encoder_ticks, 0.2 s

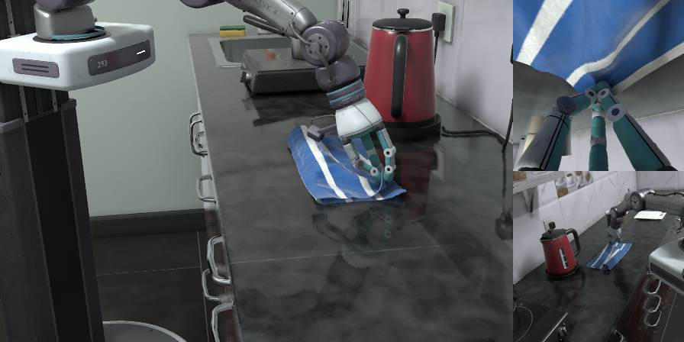R joints -2 82 40 32 -51, 664 17 31, 43 1 -90, 55 79 27, 0, tips 0 -2 124, 4 2 128, -8 5 126. Torso joints 711. Camera 948 -949 429, -43 82 -36, 89 46 -2
2030,2986,2501,2413,1472,0,0,-2,124,4,2,128,-8,5,126,711

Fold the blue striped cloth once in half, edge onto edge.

2032,2986,2509,2398,1488,46,0,22,106,-34,-20,96,25,-14,96,711
